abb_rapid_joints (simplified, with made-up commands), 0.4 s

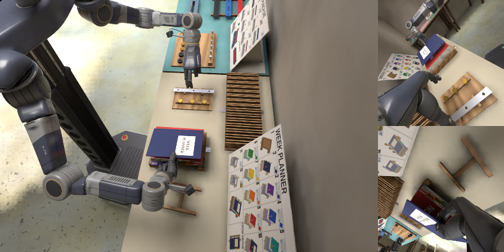R joints 50 49 -62 65 89 -96 85, 491 -168 136, -17 98 -10, 5 -9 -99, 0, tips 15 39 124, 23 52 125, 7 52 125, -10 43 56, -22 42 51. L joints 68 55 -75 94 86 -84 -68, 449 237 149, 12 3 -99, -10 99 2, 96, tips 15 12 123, 24 -106 124, 6 -106 125, -10 -40 66, -21 -39 59. Torso joints 628. Base. Camera 694 -528 956, -19 52 -84, 96 28 -5
T_ROB_R: MoveAbsJ [50.3,48.5,-61.6,65.1,88.6,-95.9,85.1], v10, fine, tool0;
T_ROB_R: g_MoveTo 0.0;
T_ROB_R: Set_thumb [15.4,38.7,123.7];
T_ROB_R: Set_index [23.1,51.7,125.2];
T_ROB_R: Set_middle [7.0,51.7,124.8];
T_ROB_R: Set_ring [-10.1,43.3,55.6];
T_ROB_R: Set_little [-22.0,42.1,50.6];
T_ROB_L: MoveAbsJ [67.9,55.3,-75.0,94.0,85.6,-84.0,-67.8], v10, fine, tool0;
T_ROB_L: g_MoveTo 96.0;
T_ROB_L: Set_thumb [15.0,12.3,123.0];
T_ROB_L: Set_index [24.0,-106.2,124.2];
T_ROB_L: Set_middle [6.1,-106.2,125.0];
T_ROB_L: Set_ring [-9.5,-40.3,65.7];
T_ROB_L: Set_little [-21.0,-38.7,59.5];
Set_torso [627.7];
Set_base [0.0,0.0,0.0];

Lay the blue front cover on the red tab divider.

T_ROB_R: MoveAbsJ [50.4,48.5,-61.6,65.1,88.7,-96.0,85.1], v10, fine, tool0;
T_ROB_R: Set_thumb [17.5,57.3,115.8];
T_ROB_R: Set_index [21.6,42.4,120.8];
T_ROB_R: Set_middle [5.3,43.7,119.7];
T_ROB_R: Set_ring [-10.4,42.7,55.6];
T_ROB_R: Set_little [-21.5,41.7,51.0];
T_ROB_L: MoveAbsJ [68.6,52.8,-74.1,84.1,89.1,-85.5,-71.0], v100, fine, tool0;
T_ROB_L: Set_thumb [15.1,12.3,123.1];
T_ROB_L: Set_middle [6.1,-106.6,124.9];
T_ROB_L: Set_ring [-9.6,-40.4,65.5];
T_ROB_L: Set_little [-20.8,-38.6,59.4];
Set_base [0.0,0.1,0.0];
